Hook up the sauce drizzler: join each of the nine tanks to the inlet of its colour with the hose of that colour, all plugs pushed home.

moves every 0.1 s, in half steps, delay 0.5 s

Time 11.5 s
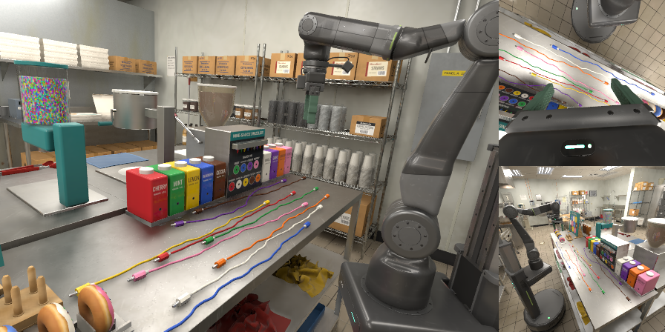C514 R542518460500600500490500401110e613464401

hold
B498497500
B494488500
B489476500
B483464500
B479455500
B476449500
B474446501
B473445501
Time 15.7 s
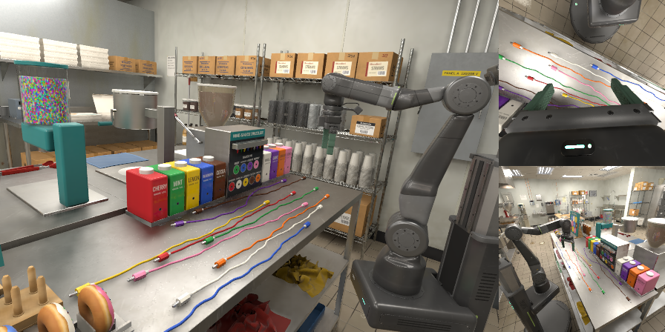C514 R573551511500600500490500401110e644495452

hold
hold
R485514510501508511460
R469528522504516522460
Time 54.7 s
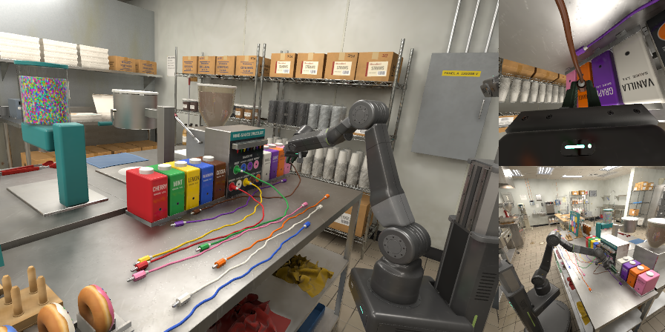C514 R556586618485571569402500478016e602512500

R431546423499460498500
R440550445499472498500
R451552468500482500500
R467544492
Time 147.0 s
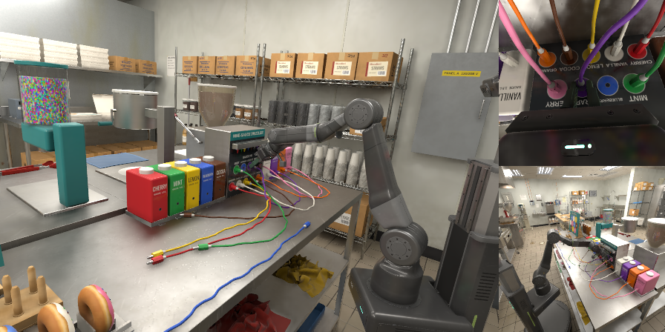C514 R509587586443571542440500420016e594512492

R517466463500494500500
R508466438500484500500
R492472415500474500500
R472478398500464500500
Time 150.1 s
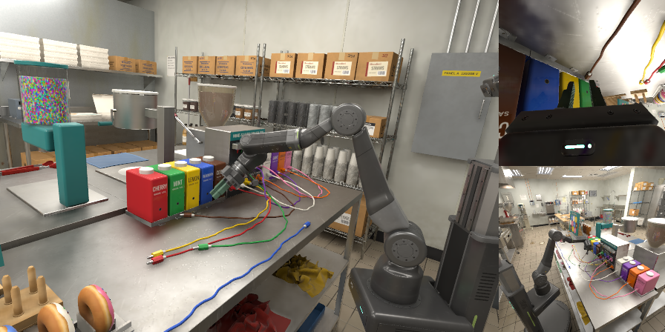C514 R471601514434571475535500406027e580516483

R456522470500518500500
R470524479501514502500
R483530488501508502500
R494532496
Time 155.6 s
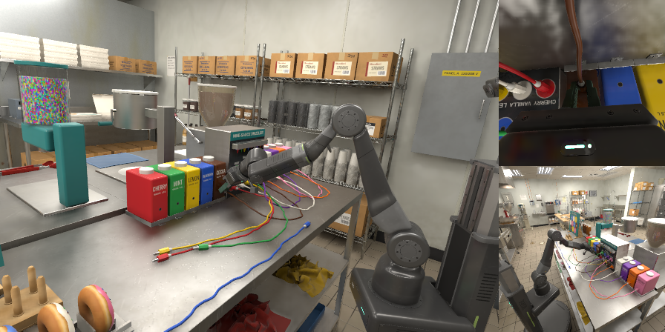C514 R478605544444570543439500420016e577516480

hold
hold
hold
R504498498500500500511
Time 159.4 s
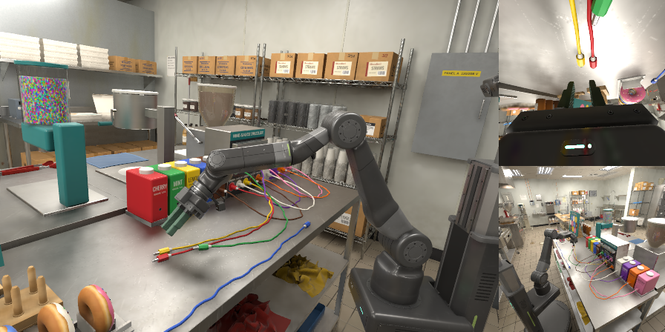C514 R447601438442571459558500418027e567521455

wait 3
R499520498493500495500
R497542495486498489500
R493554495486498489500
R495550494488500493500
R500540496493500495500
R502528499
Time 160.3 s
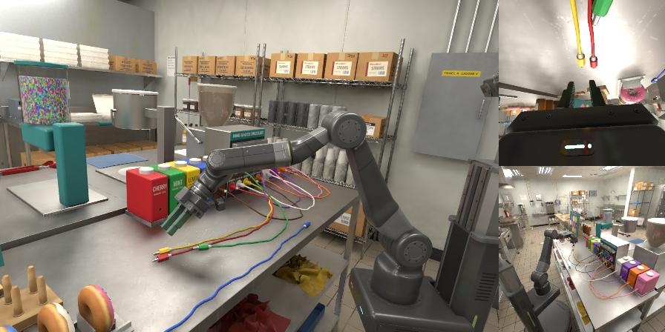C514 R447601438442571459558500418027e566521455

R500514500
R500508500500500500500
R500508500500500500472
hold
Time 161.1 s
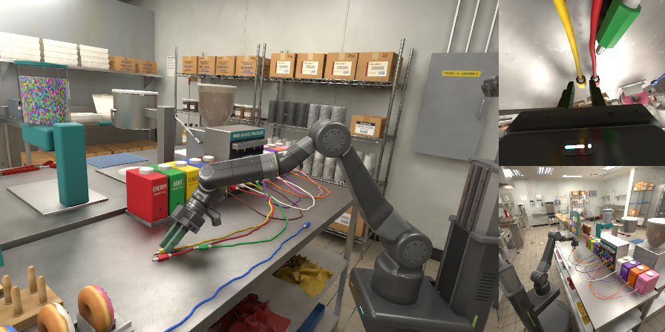C514 R445614437448570450558486420027e558528457

hold
hold
R500478500
R502446504502504499500
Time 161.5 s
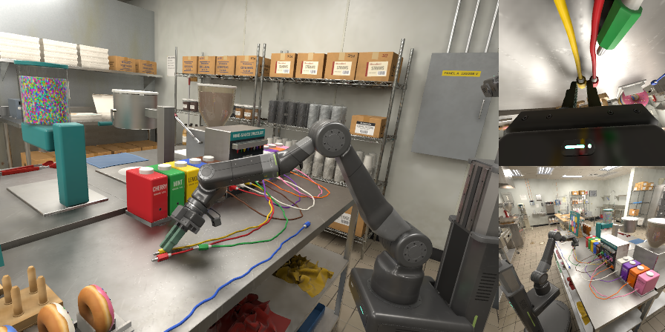C514 R445615437448570450558486420017e558528457

R508410516503512501500
R513396531504522503500
R518404551504532503500
R521422565504542503500
R524448575505548502500
R526472581505550502500
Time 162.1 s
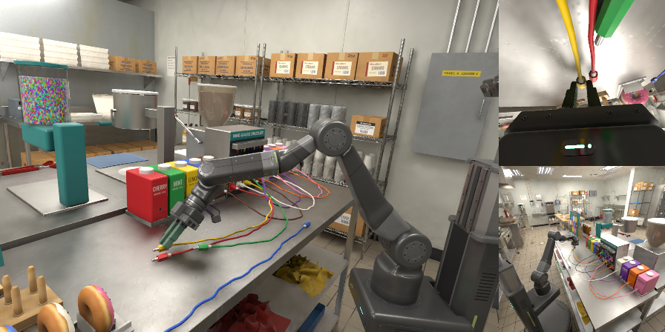C514 R445607438447570452556486418016e563524457

R528490584507552501500
R529498586507552501500
R529504586506550499500
R531508590506550499500
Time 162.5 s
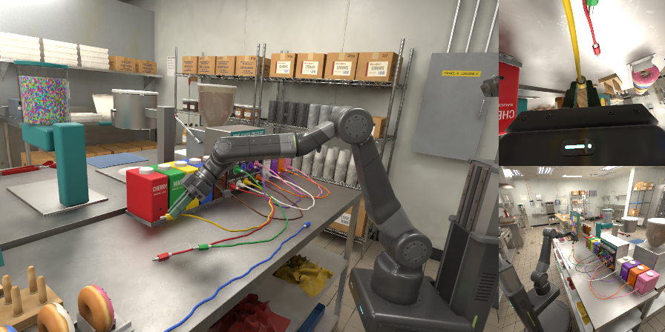C514 R449589448437570467537489408016e573517457

R533520595506552499500
R536530600506552499500
R534542601506548499500
R531550599504540498500
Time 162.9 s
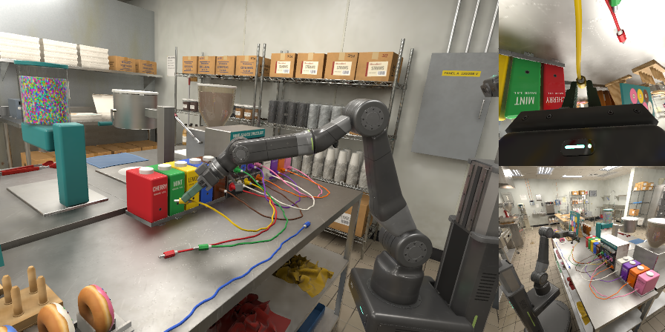C514 R454586466429571496499493400016e582512457

R518554582502530499500
R506552562502520499500
R492546538
R486534520
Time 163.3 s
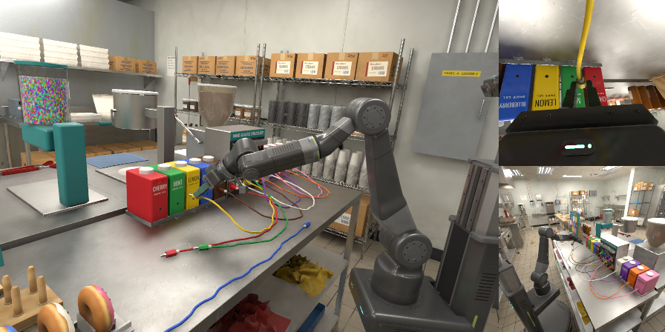C514 R461590487434571526461498408016e583511459

R491518509
hold
hold
hold
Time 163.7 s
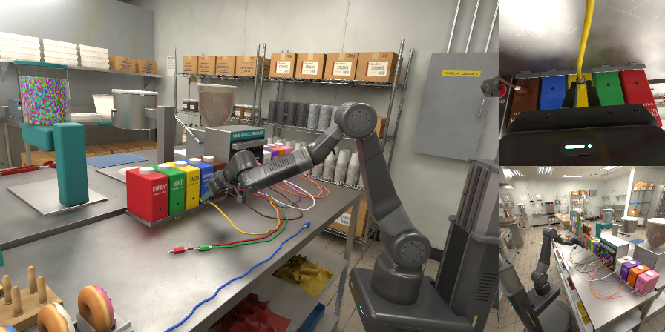C514 R465603506444571542440500420016e574516465

hold
hold
R503498496
hold
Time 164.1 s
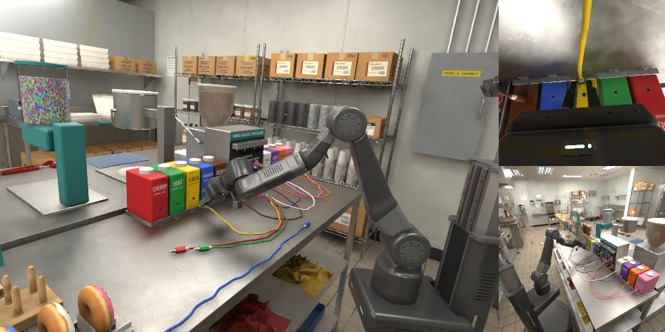C514 R463607508444571542440500420016e572518465

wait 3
R494488505
R486480512501502502500
R484482512
R482486513
R481492516
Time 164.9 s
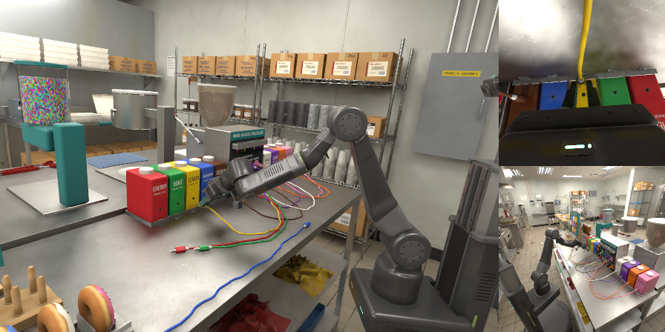C514 R463607507444571542440500420016e572518465

R479496517501500502500
R478498518504500503500
R471496523505500506500
R471496523
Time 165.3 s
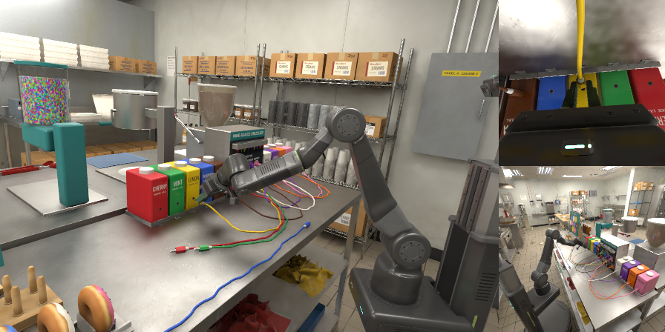C514 R460603510443570543440500420016e571518466

R465496528504500509500
R467496527
hold
R484498512503500505500
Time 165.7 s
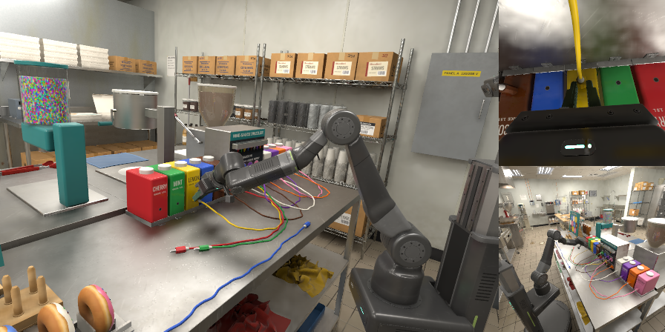C514 R456603512444570543439501420016e567521467

R491500509502500504500
R497500504500500500500
R503500501499500498500
R504500500
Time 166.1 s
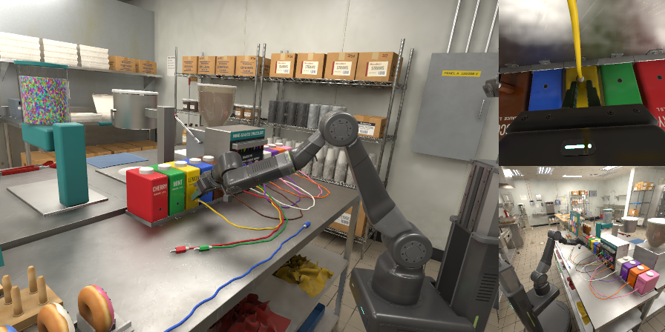C514 R454603514443570544439500421016e566522467

hold
hold
R496500506501500502500
R488500512503500505500
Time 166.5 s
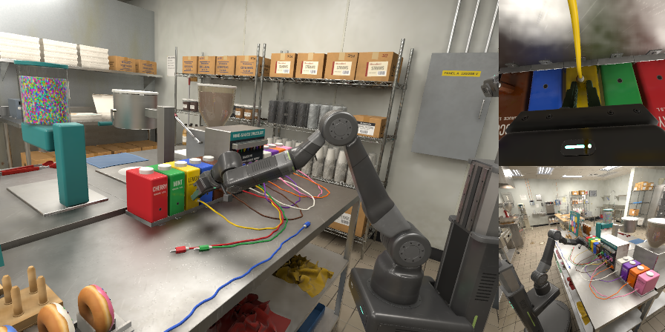C514 R454603514444571543439501420016e566521467

R480500519504498507500
R473500522504498507500
R473500522
hold
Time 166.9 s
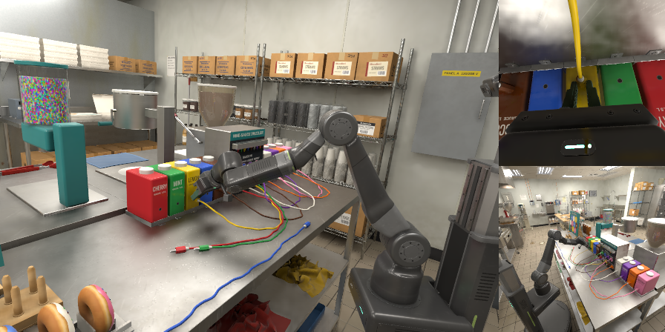C514 R454603514444570543440501420016e566521467

R481500516503500505500
R487500511502500504500
R495500507501500502500
R497500504500500500500
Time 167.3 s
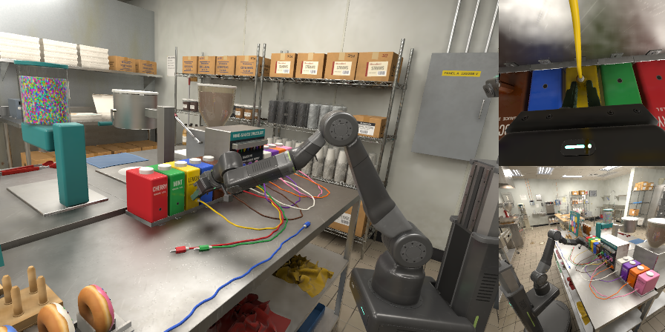C514 R454603514443570543440500420016e566522467

R500500504
hold
hold
R498500505500500500511
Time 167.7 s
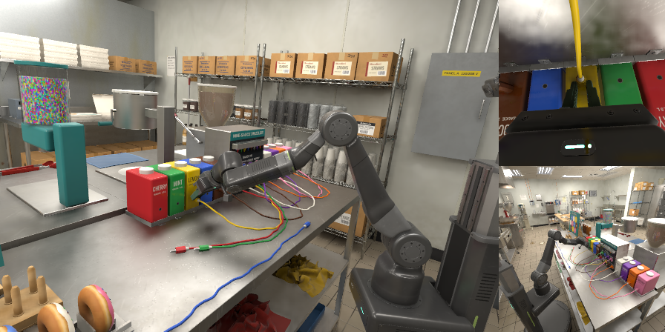C514 R454603514443570543440500420016e566522467

hold
hold
hold
R507492501
R518480491
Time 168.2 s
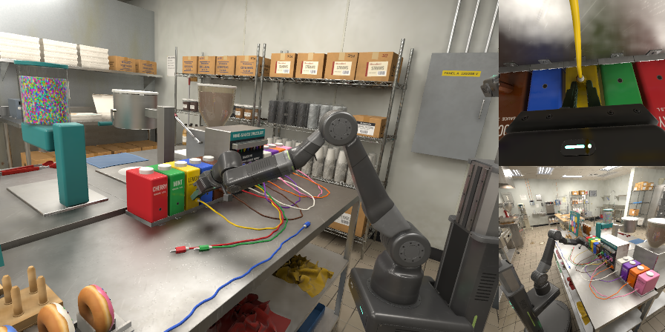C514 R454603514443571542440500420016e566522467

R529470468500494500500
R533472444500484500500
R531480422500472500500
R531494404500460500500
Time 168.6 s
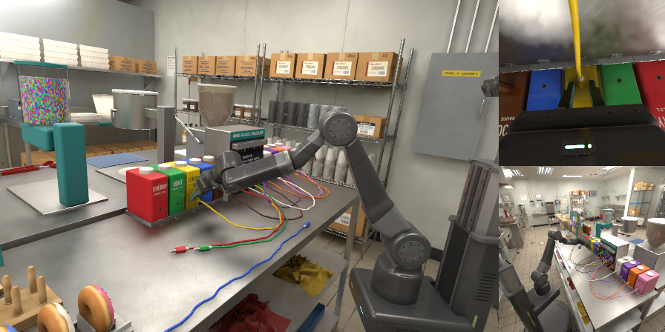C514 R454603514443571542440501420027e566522467

R529502392500452500500
R526506389498450501500
R528506388498450501500
R528506388499450498500
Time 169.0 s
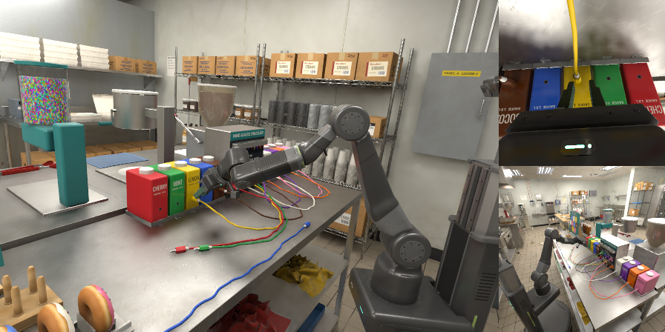C514 R459598505440571538447501415027e573517465

R528506388499450498500
R527506387500450500500
R527504396500454500500
R522504413499462498500
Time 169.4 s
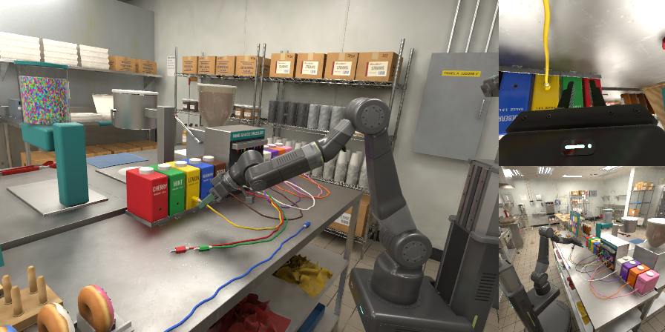C514 R465598482430570514481500402027e583511460

R516502441499474498500
R507500474497486499500
hold
R501498502500500500500
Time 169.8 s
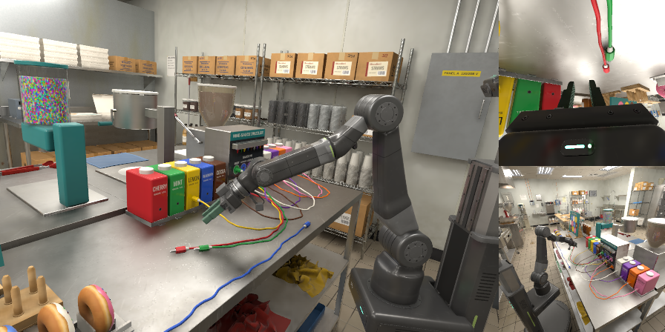C514 R472600455430570485522501402027e590508455

hold
hold
hold
hold
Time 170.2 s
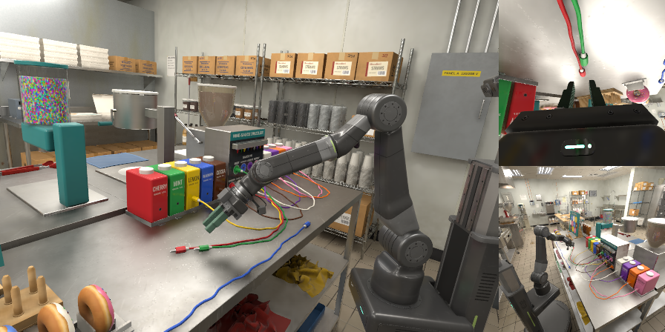C514 R474601447433570476534500406027e591508455

hold
R503498501
R504498503
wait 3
R499522494508500503500
R498542487516500505500
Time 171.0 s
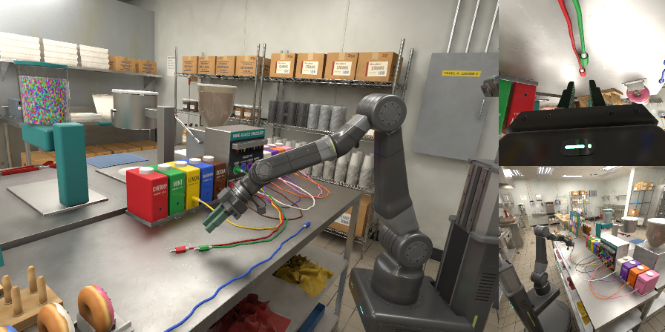C514 R474601447433571477533500406027e591508455

R497552486519500506500
R499552489514500506500
R499542494
R502528499503500501500
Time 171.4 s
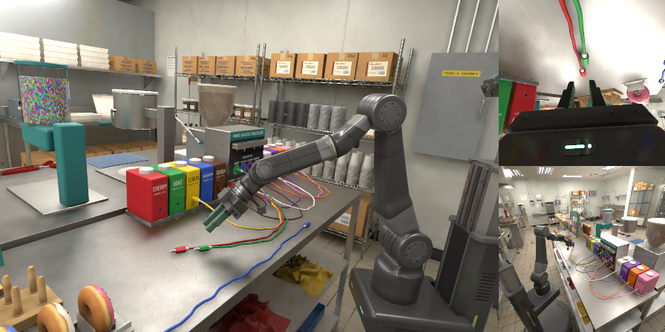C514 R474601447433570477533501406027e591508455

R503514501
hold
hold
R501500502500500500473
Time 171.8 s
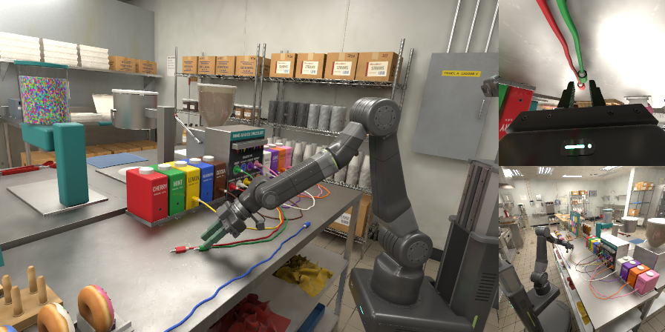C514 R473613444430570485533513407027e585511451

hold
hold
hold
hold
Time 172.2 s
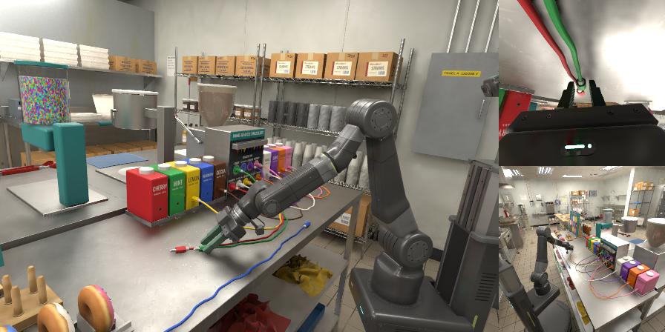C514 R473615444430570486533514407027e582512450

hold
hold
hold
R503474501
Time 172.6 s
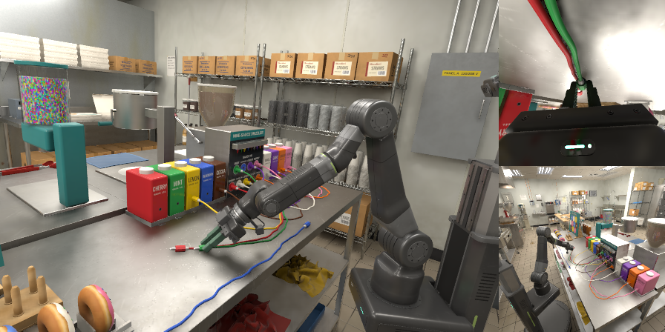C514 R473615445430570486533514407016e582512450

R501444502500502500500
R497418513498510501500
R493408526496520500500
R486416540496530500500
R481434552496538500500
R477456558496542500500
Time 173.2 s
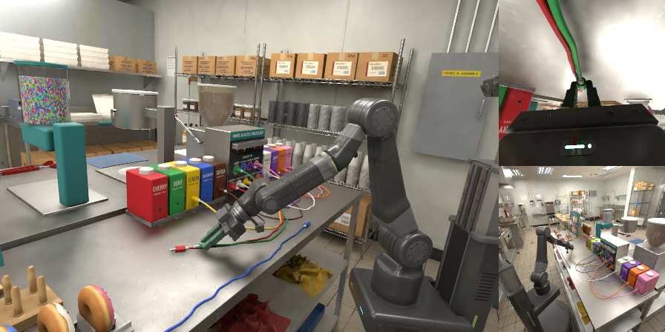C514 R472610445430570486533514407016e586510451

R477478562494546501500
R475492568492548502500
R476500570494548501500
R475510571494546501500
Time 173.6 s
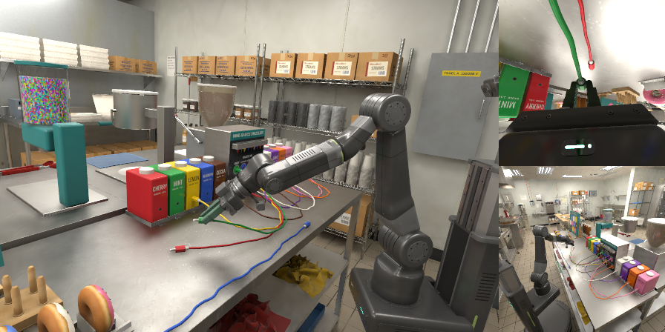C514 R470594451429570497516511402016e592507452

R474518573493546504500
R472530579496544504500
R471540577496538504500
R472548565496528502500
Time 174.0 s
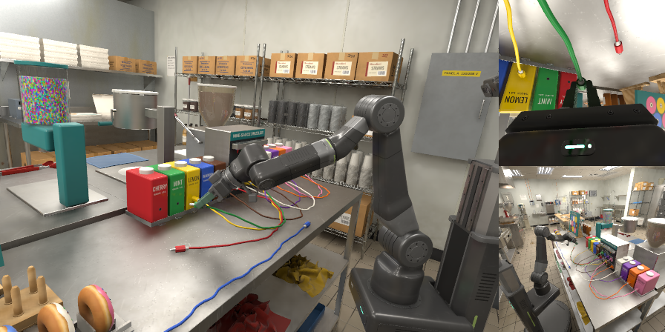C514 R465589466431571518481506402016e589509453

R473548549498518501500
R477540531
R484530517
R493516508
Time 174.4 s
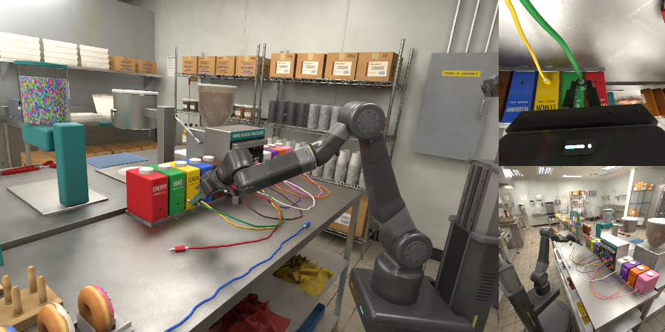C514 R457597484441571538447501415016e574516456

hold
hold
hold
hold
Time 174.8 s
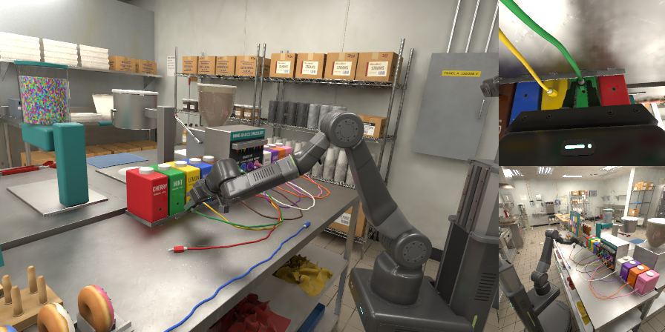C514 R452606492444571542440500420016e565522458

hold
R502498499
hold
R502498499
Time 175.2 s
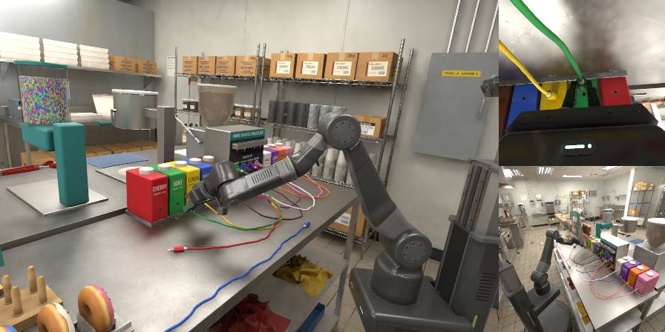C514 R451607492443571542440500420016e565523458

hold
R502498499
R500496500500502500500
R494492505499504498500
R487488509496504497500
R482488513496504497500
R481488516498502496500
R481494516
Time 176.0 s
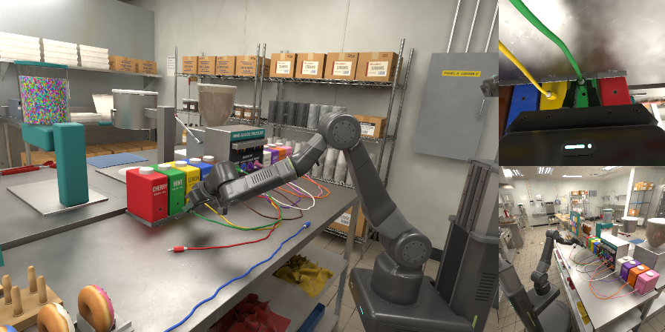C514 R451607492443571542440500420016e565523458

R481496516501500502500
R478498518503500505500
R473498522504500507500
R473496522504500507500
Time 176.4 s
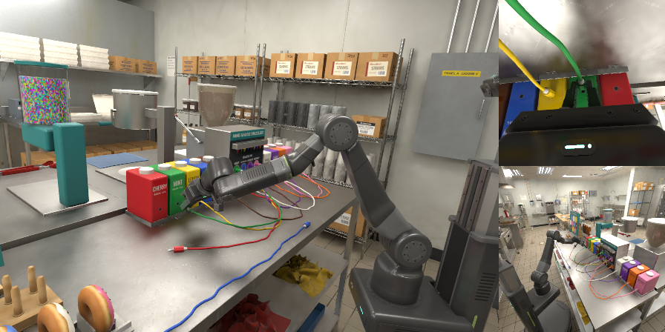C514 R448605494446573543438500421016e562524458

R469496524504500507500
R472496520
hold
R480498514504500507500
